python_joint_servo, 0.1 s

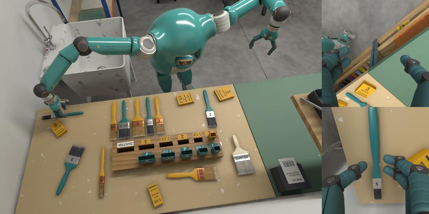R joints 90 126 -120 58 -43 66 132, 141 -816 50, -2 -5 -100, 97 -26 -1, 28, tips 0 -24 145, 12 22 146, -12 22 147. L joints 138 132 -93 133 -69 104 62, 279 427 176, -1 0 -100, 85 52 -1, 92, tips 0 55 146, 12 -54 147, -12 -54 147. Torso joints 397. Base. Camera 842 -411 1010, -46 14 -88, 37 93 -5
right.servo_j([1.579, 2.197, -2.096, 1.004, -0.755, 1.145, 2.297])
right.gripper.move(0.028)
right.move_thumb(0.000, -0.024, 0.145)
right.move_index(0.012, 0.022, 0.146)
right.move_middle(-0.012, 0.022, 0.147)
left.servo_j([2.415, 2.308, -1.618, 2.317, -1.212, 1.821, 1.082])
left.gripper.move(0.092)
left.move_thumb(0.000, 0.055, 0.146)
left.move_index(0.012, -0.054, 0.147)
left.move_middle(-0.012, -0.054, 0.147)
torso.move(0.397)
base.move(0.000, 0.000, 0.000)

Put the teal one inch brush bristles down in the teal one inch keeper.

right.servo_j([1.590, 2.163, -2.178, 1.007, -0.702, 1.079, 2.282])
right.gripper.move(0.027)
right.move_thumb(0.000, -0.022, 0.145)
right.move_index(0.012, 0.020, 0.146)
right.move_middle(-0.012, 0.020, 0.147)
left.gripper.move(0.093)
left.move_thumb(0.000, 0.055, 0.145)
